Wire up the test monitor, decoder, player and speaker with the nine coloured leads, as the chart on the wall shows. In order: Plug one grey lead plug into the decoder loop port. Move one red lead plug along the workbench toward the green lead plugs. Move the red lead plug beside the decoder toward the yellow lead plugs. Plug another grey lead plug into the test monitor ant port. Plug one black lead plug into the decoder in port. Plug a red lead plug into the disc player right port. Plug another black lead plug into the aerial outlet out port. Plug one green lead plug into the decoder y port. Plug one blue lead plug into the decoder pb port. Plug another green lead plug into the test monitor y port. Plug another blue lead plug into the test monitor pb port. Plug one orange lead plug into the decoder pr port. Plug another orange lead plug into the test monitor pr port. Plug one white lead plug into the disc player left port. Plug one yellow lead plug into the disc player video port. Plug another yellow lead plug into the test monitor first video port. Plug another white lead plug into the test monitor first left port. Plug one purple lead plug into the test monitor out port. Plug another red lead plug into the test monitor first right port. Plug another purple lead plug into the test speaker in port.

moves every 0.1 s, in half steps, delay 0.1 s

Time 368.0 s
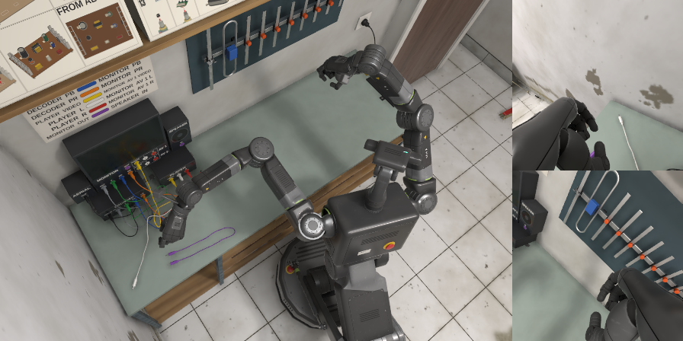C564 R583768472500600500429500571008t518531606i518564608m507543574r490540566l478539560e658771440 L437847352450587499496499600008t517470606i518437607m506457574r490460566l478461560e524814424

L564510391500446498500e456534471
L555508408498452498500e460528469
L545506429500460500500
L531504454500474500500
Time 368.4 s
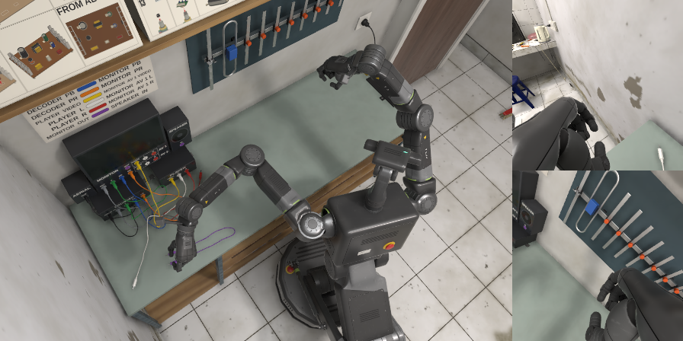C564 R583768472500600500429500571008t518531606i518564608m507543574r490540566l478539560e658771440 L449849330454587481461500592008t518470606i518437607m506457574r490460566l478461560e516820419

L516500479
hold
hold
hold
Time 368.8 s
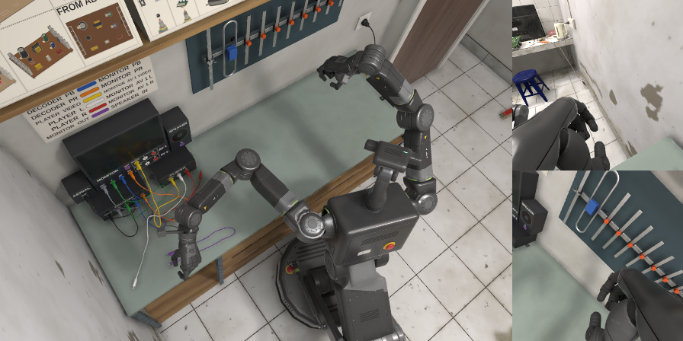C564 R583768472500600500429500571008t518531606i518564608m507543574r490540566l478539560e658771441 L453850324457587476451500587008t518470606i518437607m506457574r490460566l478461560e513822417

L502498498
hold
hold
L502500498
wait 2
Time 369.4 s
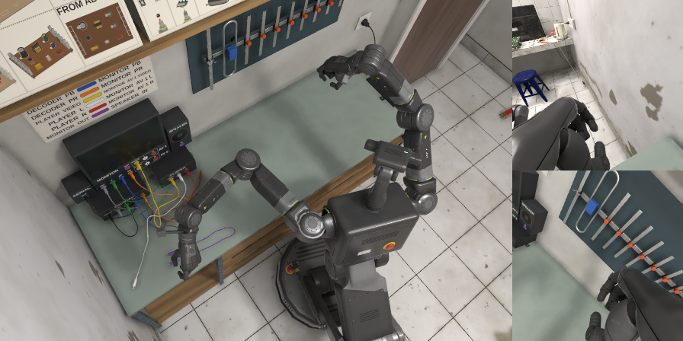C564 R583768472500600500429500571008t518531606i518564608m507543574r490540566l478539560e658771441 L453850324457587476451500587008t518470606i518437607m506457574r490460566l478461560e513822417

hold
B500501499
B497505491
B492513477
B486524460
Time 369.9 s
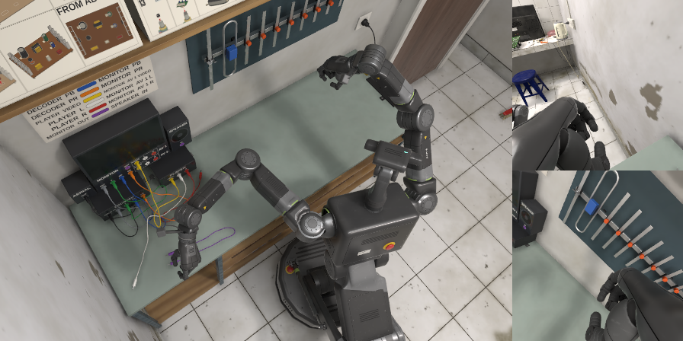C564 R583768472500600500430500571008t518531606i518564608m507543574r490540566l478539560e658771440 L452850325457587476452500588008t518470606i518437607m506457574r490460566l478461560e513822417

L500500494 B481533446
B478540436
B477544430
B477544428
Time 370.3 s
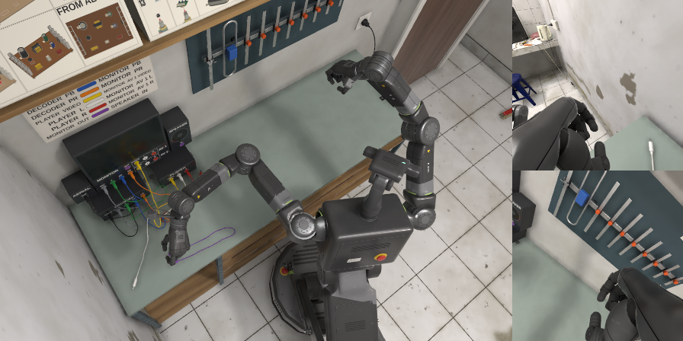C564 R590768466500600500441500581008t518531606i518564608m507543574r490540566l478539560e660771425 L439850340454587483465499594008t518470606i518437607m506457574r490460566l478461560e512822423

B478542431
B480538438
B484530450
B488521464
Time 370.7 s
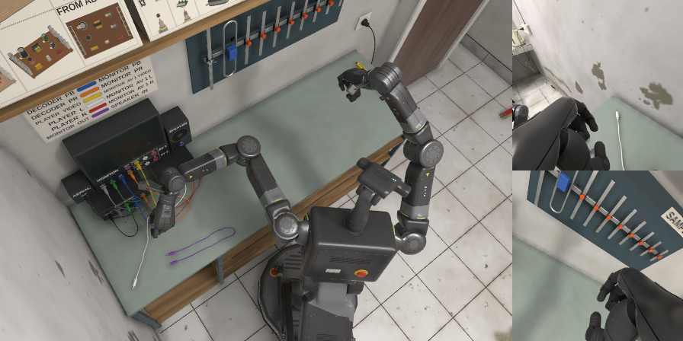C564 R598768460500600500458500591008t518531606i518564608m507543574r490540566l478539560e658771405 L425850366451587492484500599008t518470606i518437607m506457574r490460566l478461560e513823432

B493511481
hold
hold
hold
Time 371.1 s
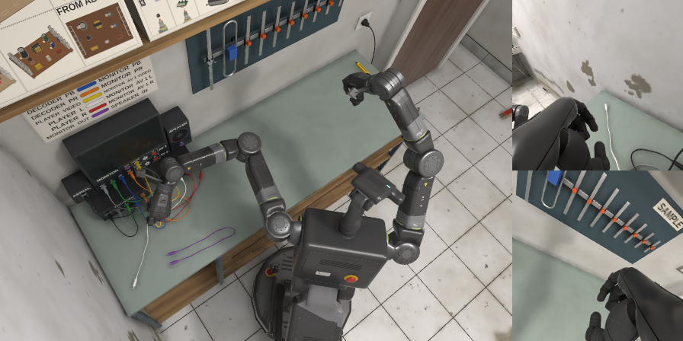C564 R601768457500600500464500593008t518531606i518564608m507543574r490540566l478539560e657771398 L421850375451587496491500600008t518470606i518437607m506457574r490460566l478461560e515823435

hold
hold
hold
hold
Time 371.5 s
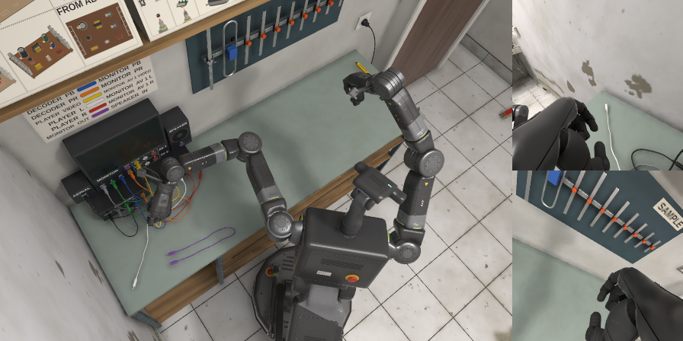C564 R600768457500600500464500593008t518531606i518564608m507543574r490540566l478539560e657771398 L422850375451587496491500600008t518470606i518437607m506457574r490460566l478461560e514822435

hold
hold
hold
L500498494500498500500
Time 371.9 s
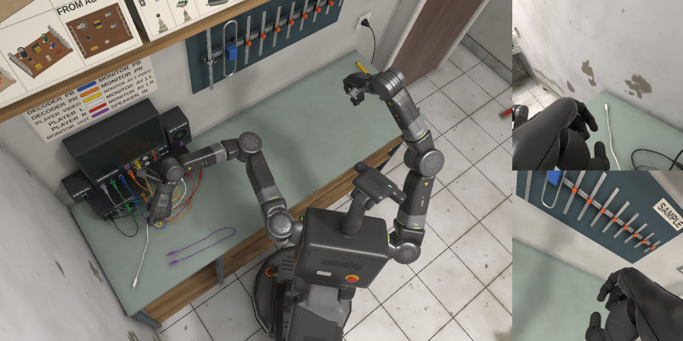C564 R601768457500600500464500593008t518531606i518564608m507543574r490540566l478539560e657771398 L422850375451587496491500600008t518470606i518437607m506457574r490460566l478461560e514822435

L497506480500490500500
L491514459500480500500
L483528433500466500500
L475538410500454500500e417532458
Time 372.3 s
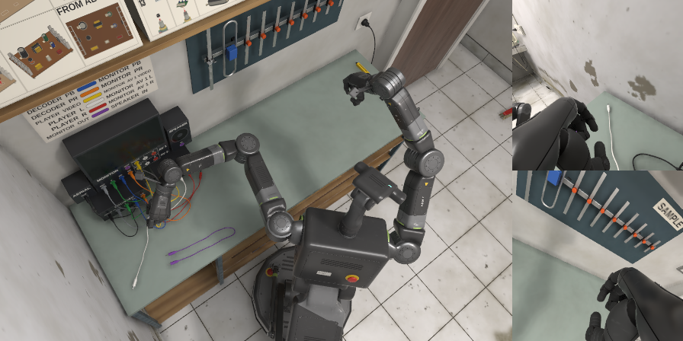C564 R601768457500600500464500593008t518531606i518564608m507543574r490540566l478539560e657771398 L421851372451587493485500599008t518470606i518437607m506457574r490460566l478461560e511824434

L472552394500442500500e399536441
L472558388500438502500e392536426
L472566386500434502500e393538412
L472570388500436502500e396530397
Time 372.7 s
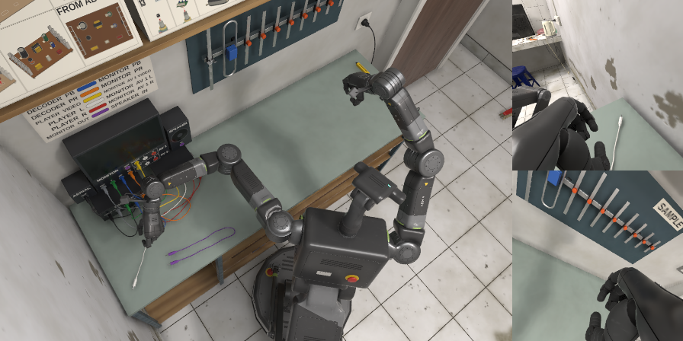C564 R600768457500600500464500593008t518531606i518564608m507543574r490540566l478539560e657771398 L415861352457587476451500587008t518470606i518437607m506457574r490460566l478461560e493831424

L474580398500442500500e408524392
L477586411500450500500e422520391
L483588437500464500500e443516410
L489584459500476502500
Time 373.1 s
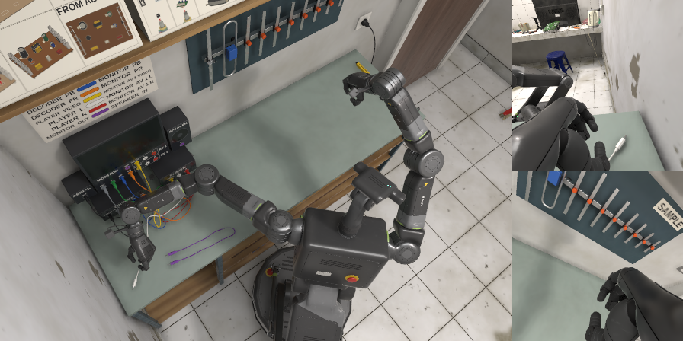C564 R600768457500600500464500593008t518531606i518564608m507543574r490540566l478539560e657771398 L411877332470587460421501561008t518470606i518437607m506457574r490460566l478461560e475836404

L495572480500488502500
L499552492500494502500
L502528498
hold
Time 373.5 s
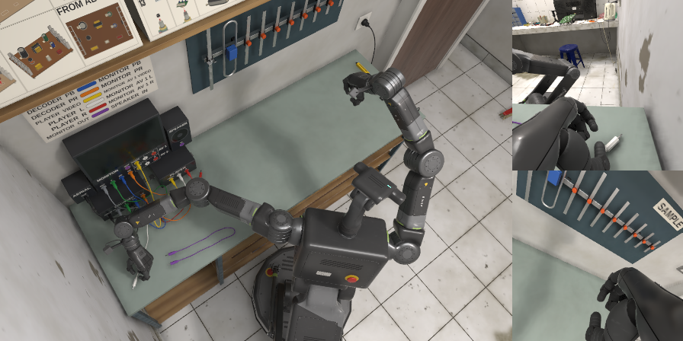C564 R601768457500600500464500593008t518531606i518564608m507543574r490540566l478539560e657771398 L409892326474586457414500551008t518470606i518437607m506457574r490460566l478461560e470839394

L502498498502500500500
hold
hold
L493512488500498500500
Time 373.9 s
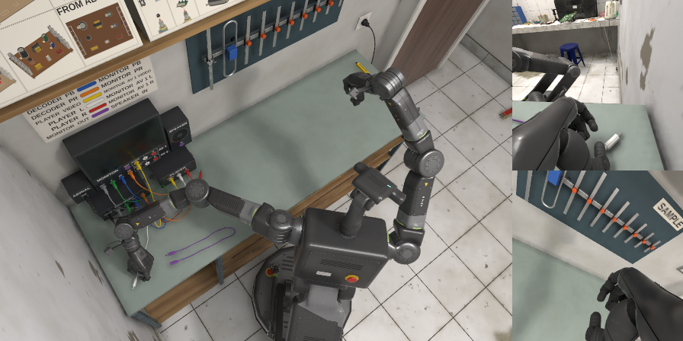C564 R601768457500600500464500593008t518531606i518564608m507543574r490540566l478539560e657771398 L409893326474587457414500551008t518470606i518437607m506457574r490460566l478461560e469839393

L487526481500496500500
L484532477
L491528485502498500500
L497524492
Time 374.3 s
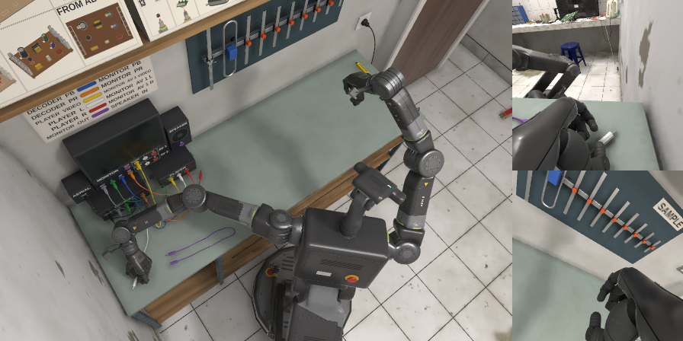C564 R600768457500600500464500593008t518531606i518564608m507543574r490540566l478539560e657771398 L407897324475587456413500549008t518470606i518437607m506457574r490460566l478461560e467840387

L500520496
hold
L502502498
L504500500500500500500
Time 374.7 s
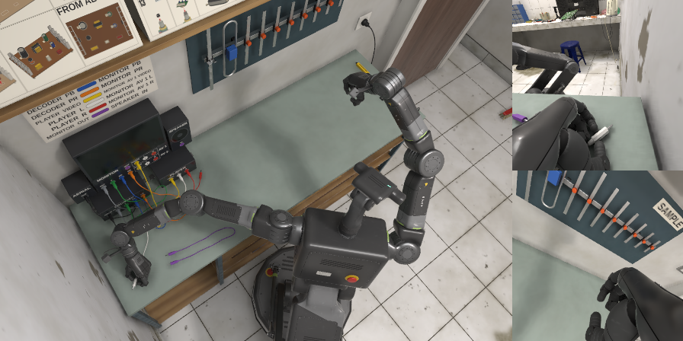C564 R601768457500600500464500593008t518531606i518564608m507543574r490540566l478539560e657771398 L406901323476587457413500549008t518469606i518437607m506457574r490460566l478461560e466840383

Lt500495501i501504501
hold
Li500505500
Lt499499500i499500500
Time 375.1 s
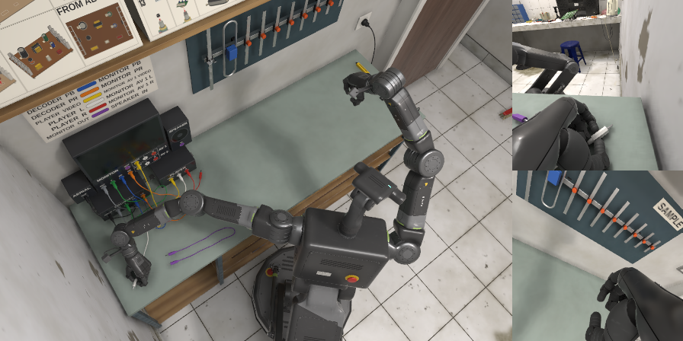C564 R601768457500600500464500593008t518531606i518564608m507543574r490540566l478539560e657771398 L406901322476587456413500549003t518466607i519440608m506457574r490460566l478461560e466840383

Lt499500498i500503498r500500499l501500499
Lt500496497i501506497m500500497r500500497l501500497
Lt500493496i501508496
L502500500i501507497m500500497r500500497l501500497
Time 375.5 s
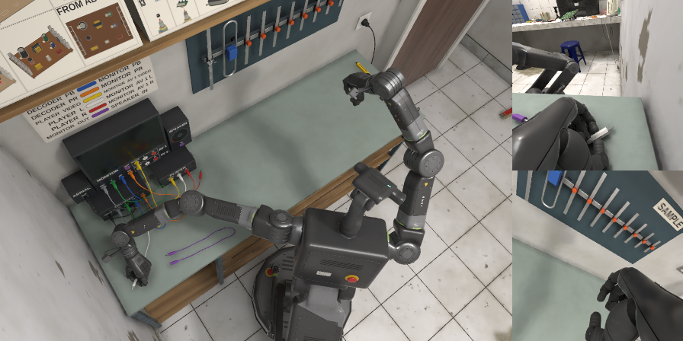C564 R601768457500600500464500593008t518531606i518564608m507543574r490540566l478539560e657771398 L406902322476587457413500549001t518465605i518442607m507457572r490460564l479461558e466840383

L502496502t501492497i502508497m500500497r500500497l501500498
L504490502m500500497l500500498
L504482504t501494498i501507497m500500497r500500497l500500498
L506472506t501497499i500504498m500500497l500500498
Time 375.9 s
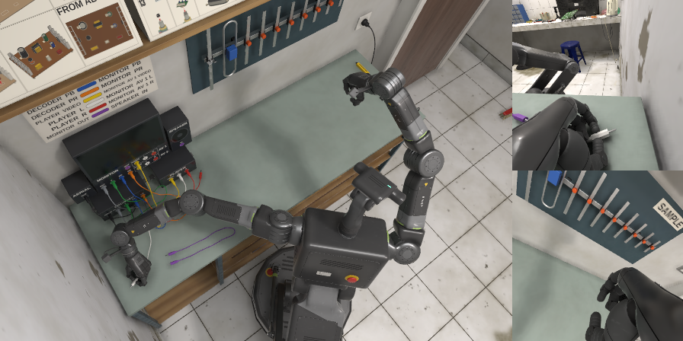C564 R600768457500600500464500593008t518531606i518564608m507543574r490540566l478539560e657771398 L406901323476587457413500549000t517464605i520443608m507457569r490460561l479461555e466840384

L509464509t501498499i500503498m500500497r500499497l500499498
L509456511m500500497l500499498
L507458510m500499498
L507464508t501496499i500504499r500499499l500499499
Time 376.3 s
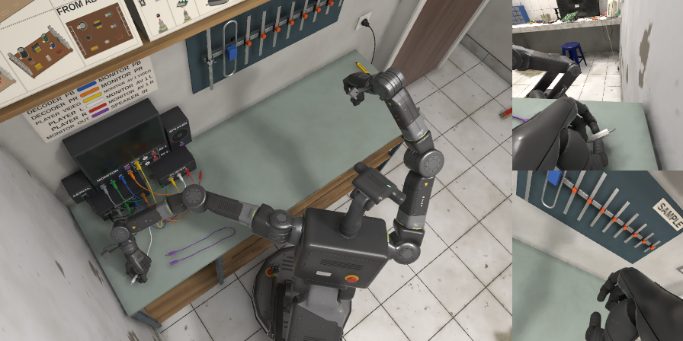C564 R601768457500600500464500593008t518531606i518564608m507543574r490540566l478539560e657771398 L407894325476587457413500549000t518465606i519443607m507457565r490460558l479460552e467840388

L504476504
L504486502
Li501504498r499499499
hold
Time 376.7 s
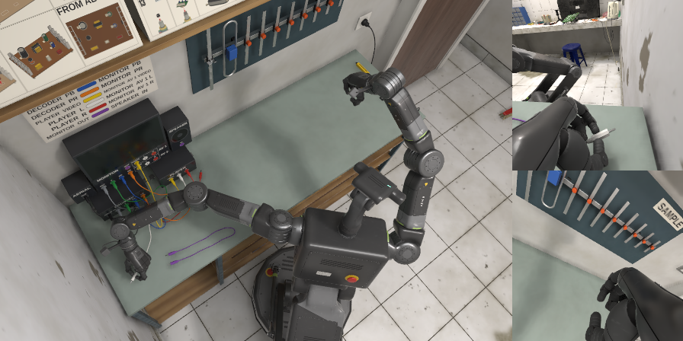C564 R601768457500600500464500593008t518531606i518564608m507543574r490540566l478539560e657771398 L407890326476587457413500549001t518465606i518443608m507456564r490459557l478459552e468839390

hold
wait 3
L504498500
hold
hold
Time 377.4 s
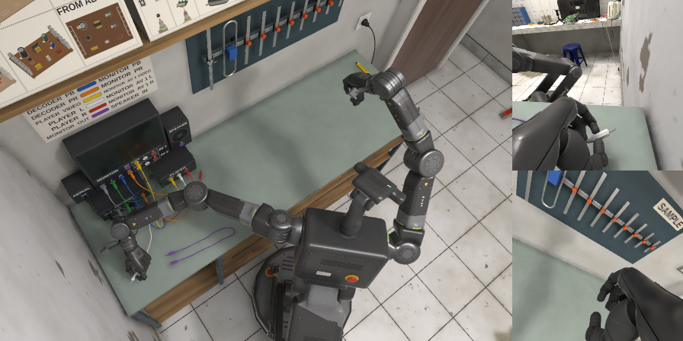C564 R601768457500600500464500593008t518531606i518564608m507543574r490540566l478539560e657771398 L407891326476587457413500549001t518465606i519443608m507456564r489458557l478459552e468839391

L502496498
hold
L504486502
L507468508500502500500
L513444519500510498500
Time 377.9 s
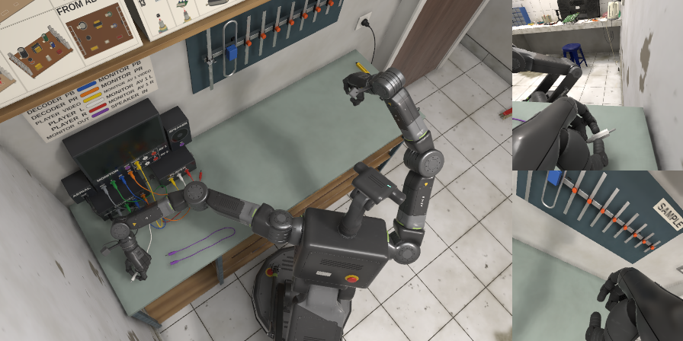C564 R601768457500600500464500593008t518531606i518564608m507543574r490540566l478539560e657771398 L407890326476587457413500549001t518465606i519443608m507456564r489458557l478459552e468839391

L522420530498520498500
L531406542498532496500
L538400549496544496500
L542402553496552494500i501505497m500499499r500499500
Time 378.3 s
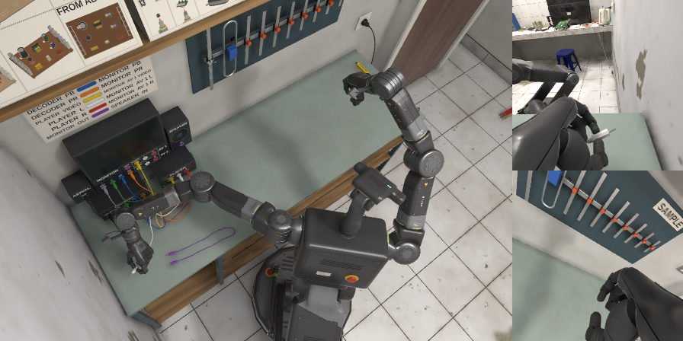C564 R601768457500600500464500593008t518531606i518564608m507543574r490540566l478539560e657771398 L411877332472587459419502559001t518465606i519443608m507456564r489458557l478459552e474839402

L544408557494558494500e581484594
L542416559494560494500t502495498i501506496r500499499
L541424561492562497500t502494498i501507496l500500499
L537432567492564497500t502493497
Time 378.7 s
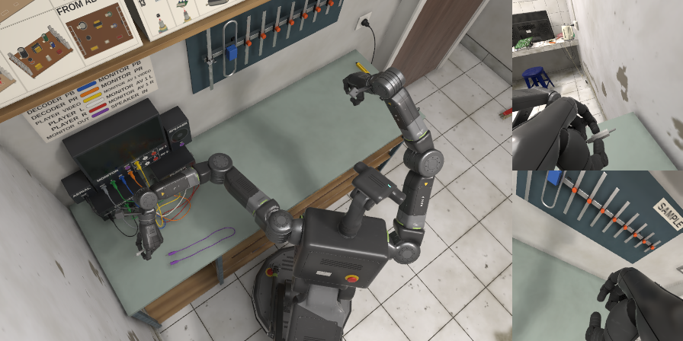C564 R601768457500600500464500593008t518531606i518564608m507543574r490540566l478539560e657771398 L418859343461587469447506585001t518465606i519443608m507455563r490457557l478459552e490836421

L534440576492566497500t501492497i501508496e599468563
L528448584490566499500t502491496i502509495e600462553
L521458589490564501500e599464543
L513468597490564501500e597466535
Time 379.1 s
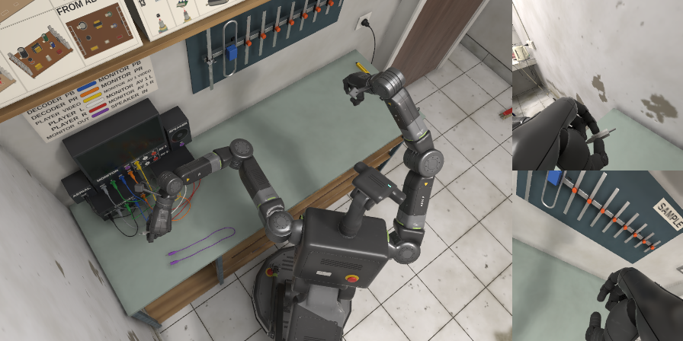C564 R601768457500600500464500593008t518531606i518564608m507543574r490540566l478539560e657771398 L424847359452586484488512599000t518464606i519443608m507455563r490457556l478459551e509830433

L508476608492564501500e594464527
L504486612492562501500t501494498i500507496m500500499e586466520
L499494616492560503500t501497499i500505497e579466512
L493502617494558504500
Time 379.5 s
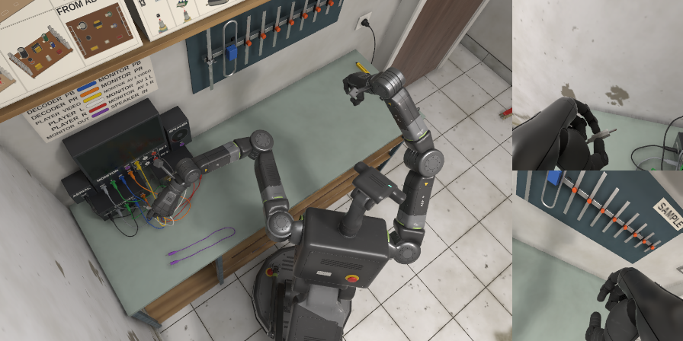C564 R601768457500600500464500593008t518531606i518564608m507543574r490540566l478539560e657771398 L426842380448585501530518594000t518464606i520443608m507455563r490457556l478459551e527823439

L491506617494556504500t501496499m500500501
L488512611496552504500t501495498
L485516601496544504500t501493497i500506496
L484520585498536504500i501507496e512490499
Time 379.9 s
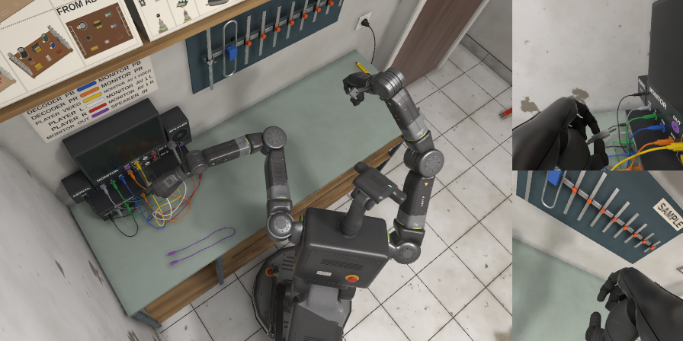C564 R601768457500600500464500593008t518531606i518564608m507543574r490540566l478539560e657771398 L424844404449584517562523575001t518465607i519443608m507455563r490457556l478459551e538817440

L485520571498528502500t501492496i501508495m500500499e504494500
L486522557498520502500t502491496i502509495
L484524551500516502500t501494498i501506497
L483526545500512502500t501496499i501504498
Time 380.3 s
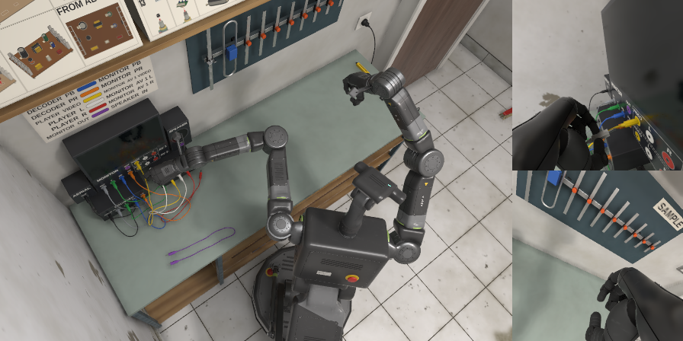C564 R601768457500600500464500593008t518531606i518564608m507543574r490540566l478539560e657771398 L421848419452584525575525560000t518465606i519444608m507455563r490457556l478459551e539816440

L483526535500508500500m500500501
L488520523
L495510510l501500501
hold
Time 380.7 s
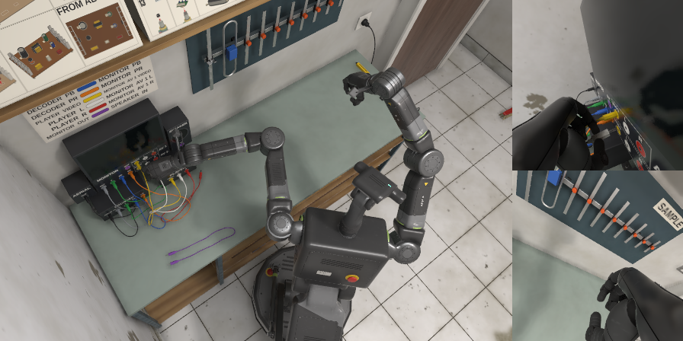C564 R600768457500600500464500593008t518531606i518564608m507543574r490540566l478539560e657771398 L417854427453584528579526556001t518465607i519443608m507455563r490457556l478459551e537820440

hold
hold
hold
L500496498
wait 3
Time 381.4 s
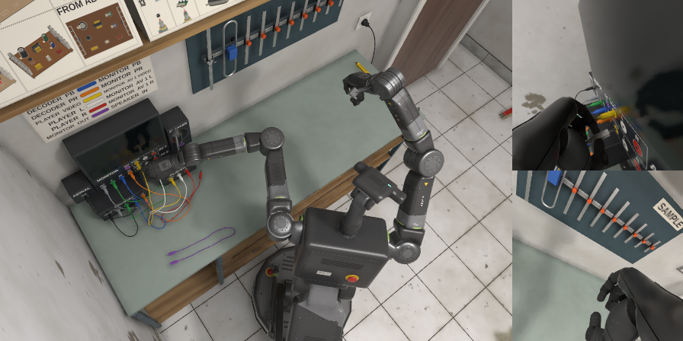C564 R601768457500600500464500593008t518531606i518564608m507543574r490540566l478539560e657771398 L417854428453584528579526556001t518465607i519443608m507455563r490457556l478459551e537820440

L496496500500504500500
L492498505500506500500
L490500507500506500500
L492500507500504500500
L494498506
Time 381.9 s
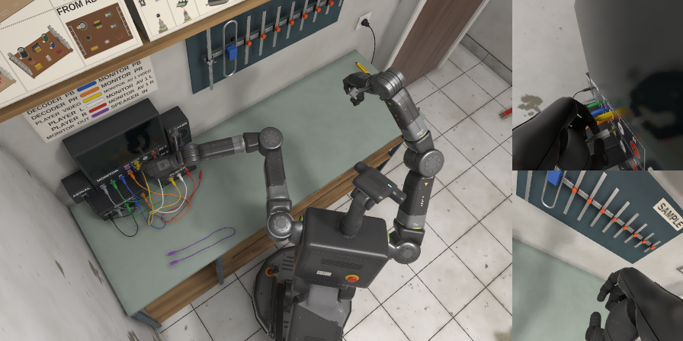C564 R601768457500600500464500593008t518531606i518564608m507543574r490540566l478539560e657771398 L415855429454584529581526553001t518465607i519443608m507455563r490457556l478459551e535820440

L494498506500502500500
L496496506
L496494504
hold
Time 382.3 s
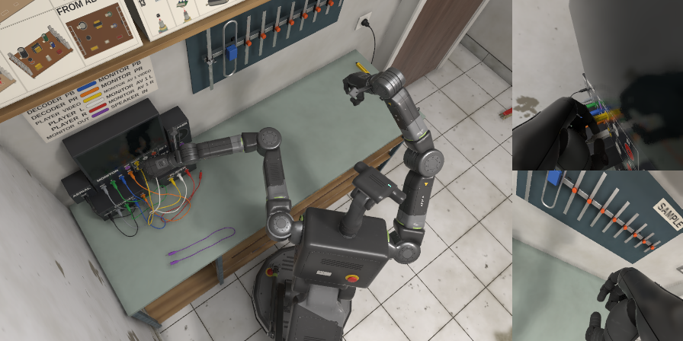C564 R601768457500600500464500593008t518531606i518564608m507543574r490540566l478539560e657771398 L414855431454584529581526552001t518465607i519443608m507455563r490457556l478459551e534820440

hold
Lt502494498i501505497
Lt502493497i501506496
Li501507496
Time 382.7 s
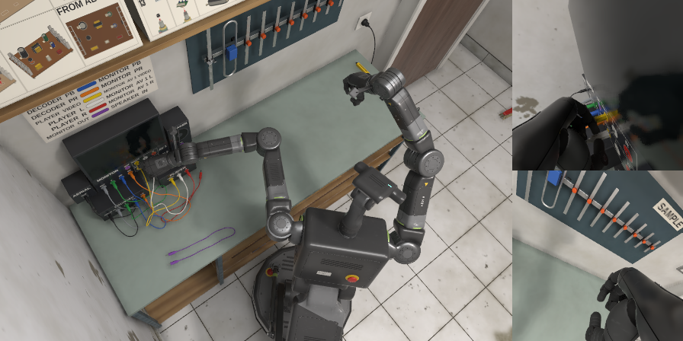C564 R601768457500600500464500593008t518531606i518564608m507543574r490540566l478539560e656771398 L414854431454584529581526552001t518465607i519443608m507455563r490457556l478459551e534820440

Lt502492496i501508495m500500499
Lt503491496i502509495l500500499
hold
hold
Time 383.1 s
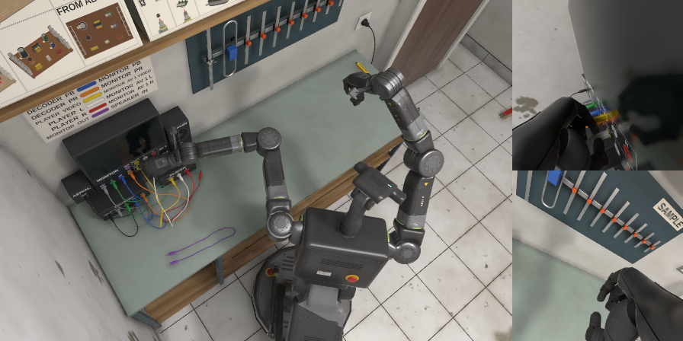C564 R601768457500600500464500593008t518531606i518564608m507543574r490540566l478539560e656771398 L414854431454584529581526552000t518464606i519443608m507455563r490457556l478459551e534820440

Lt502491496
hold
hold
L500494504t503485492i502514490m500500501l500500501
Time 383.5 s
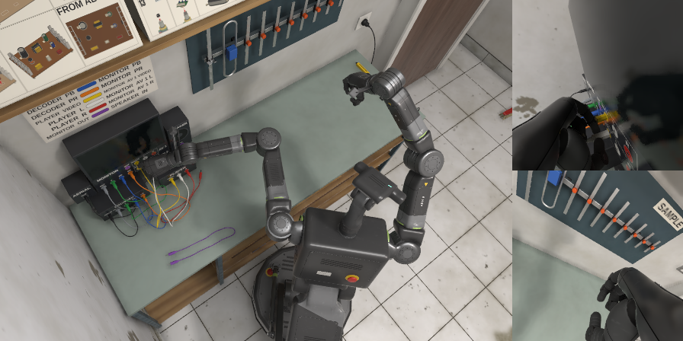C564 R601768457500600500464500593008t518531606i518564608m507543574r490540566l478539560e656771398 L414854431454584529581526552000t518464606i520443608m507455562r490457556l478459551e534820440

L497494508t503480488i503519486
L495494514t504479487i504520485
L493494519
L495494520m500500499
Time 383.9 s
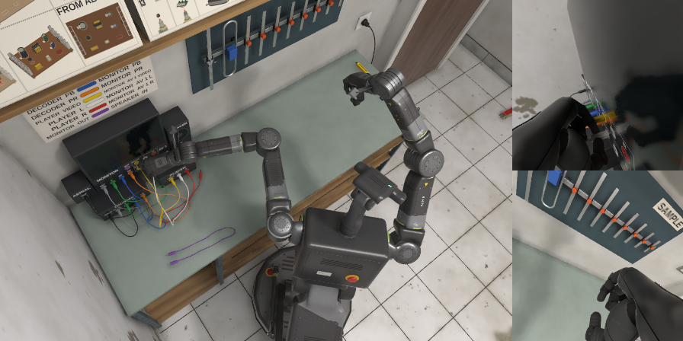C564 R601768457500600500464500593008t518531606i518564608m507543574r490540566l478539560e656771398 L413854432454584529581526552000t518464606i518443608m507455563r490457556l478459551e533821440

L494494525l501500500
L494496527e498506500
L494496527t504480487e498504500
L494496525e498502500
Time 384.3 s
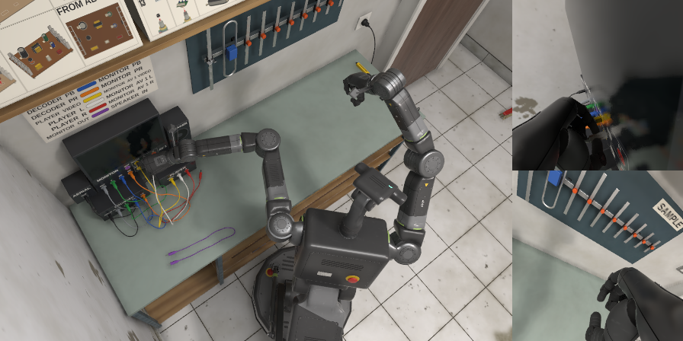C564 R601768456500600500464500593008t518531606i518564608m507543574r490540566l478539560e656771398 L413854433454584529581526553000t515464606i518443608m507455562r490457556l478459551e533822440

Le498502500
hold
hold
hold
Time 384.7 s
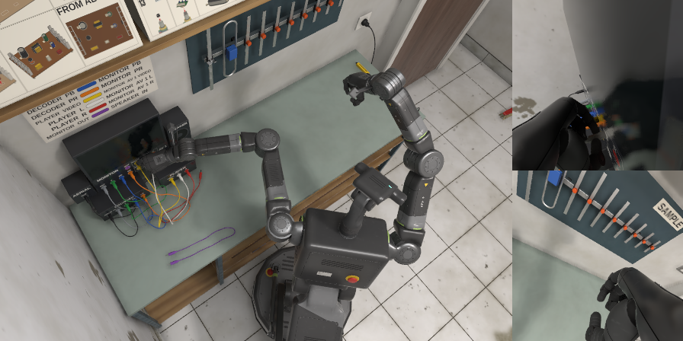C564 R601768456500600500464500593008t518531606i518564608m507543574r490540566l478539560e656771398 L412854434454584529581526553000t514463605i518443608m507455562r490457556l478459551e532822440

L500494506
L502494498500502502500
L502494496
L504494496500500500500t504485491i503516489
Lt501495497i501506497
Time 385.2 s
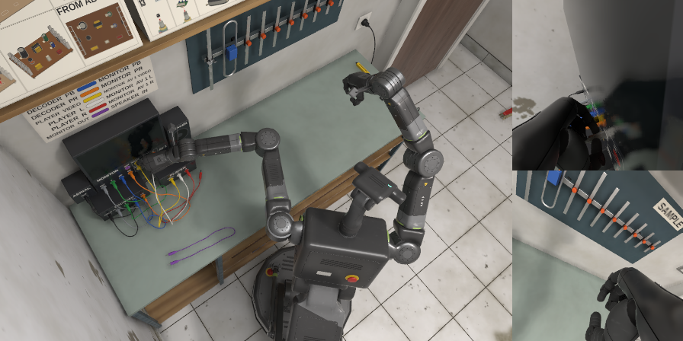C564 R601768457500600500464500593008t518531606i518564608m507543574r490540566l478539560e656771398 L412854434454584529581526553000t515463606i518443609m507455562r490457556l478459551e533821440

Lt500501500i499500500
Li499499500
Lt500502501i500498500
Lt500503501i500497499
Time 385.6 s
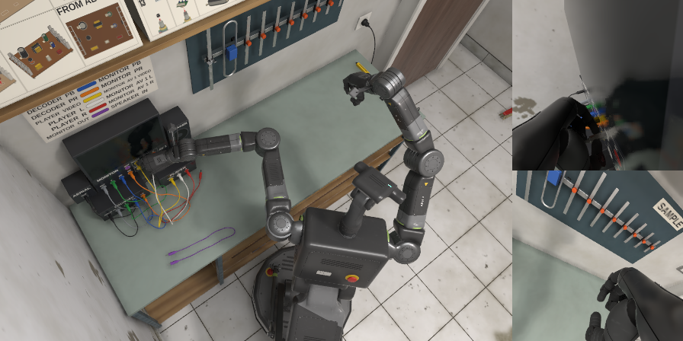C564 R601768457500600500464500593008t518531606i518564608m507543574r490540566l478539560e657771398 L412854434454584529581526553002t514465606i518441609m507455562r490457556l478459551e533821440

L502498498t500506500i499493499m500501502r500501501l500501501
Lt501507501i499493499m500501506r500500503l500501504
Lt502504500i499496500r500501504l500501503
Lt502501500i500499500m500500506r500502507l501501506
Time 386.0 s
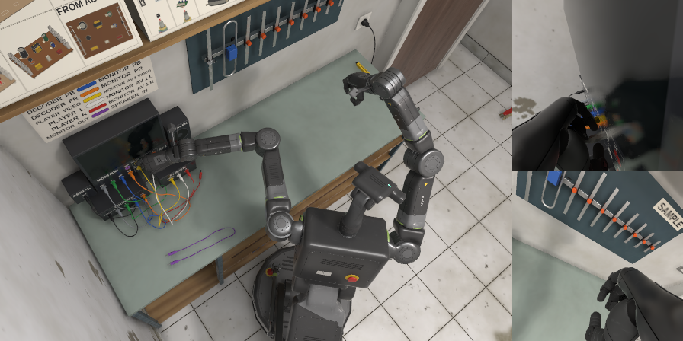C564 R601768457500600500464500593008t518531606i518564608m507543574r490540566l478539560e657771398 L412854434454584529581526553012t515472607i517434608m507456566r490458558l478460553e533821440

Lm500500506
Lt501500500r500501504l501501504
Lm500500503r500500502
Lt501500500r500500502
